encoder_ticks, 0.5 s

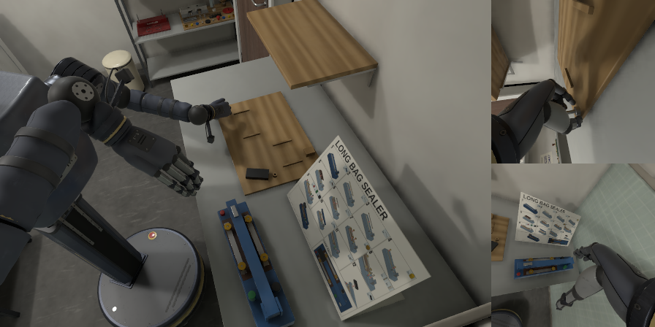R joints 116 15 -82 111 81 -98 94, 440 29 439, 0 0 -100, 100 0 0, 96, tips 15 -12 123, 21 106 124, 4 106 125, -13 107 122, -28 104 102. L joints -30 37 15 107 -17 -77 31, 267 612 22, -43 57 -70, -80 -61 0, 15, tips 15 -26 124, 14 -68 126, 6 -43 75, -10 -41 66, -21 -39 59. Torso joints 809. Camera 728 -245 931, -24 55 -80, 95 30 -8
3363,2224,1112,3307,2973,932,3115,96,15,-12,123,21,106,124,4,106,125,-13,107,122,-28,104,102,1707,2464,2224,3269,1852,1173,2397,15,15,-26,124,14,-68,126,6,-43,75,-10,-41,66,-21,-39,59,809

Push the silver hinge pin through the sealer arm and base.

3363,2223,1112,3306,2973,932,3115,96,15,-12,123,21,106,124,4,106,125,-13,107,122,-28,104,102,1707,2464,2224,3267,1854,1173,2397,0,15,-33,125,16,-58,126,6,-44,75,-10,-41,66,-21,-39,59,809
